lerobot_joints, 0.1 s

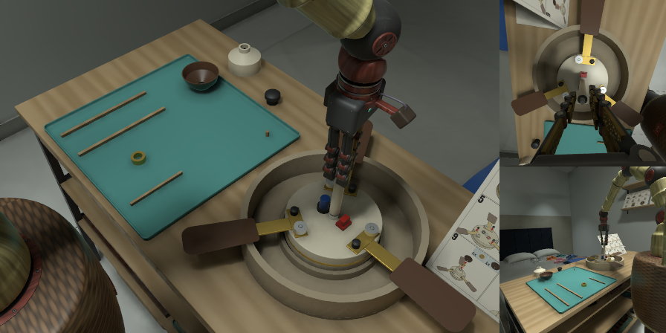R joints 16 21 24 86 0 48 -121, 617 -170 215, 0 0 -100, -97 -25 0, 28. Torso joints 254. Base. Camera 135 -542 868, 40 54 -74, 79 -61 -1
{"j1.pos": 16.3, "j2.pos": 21.2, "j3.pos": 24.5, "j4.pos": 86.2, "j5.pos": 0.2, "j6.pos": 47.9, "j7.pos": -120.6, "grip.pos": 21, "t1.pos": 253.7, "forward.pos": 0.0, "left.pos": 0.0, "turn_left.pos": 0.0}

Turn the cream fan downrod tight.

{"j1.pos": 16.4, "j2.pos": 20.8, "j3.pos": 24.7, "j4.pos": 86.3, "j5.pos": 0.3, "j6.pos": 47.5, "j7.pos": -151.8, "grip.pos": 21, "t1.pos": 253.7, "forward.pos": 0.0, "left.pos": -0.2, "turn_left.pos": 0.0}
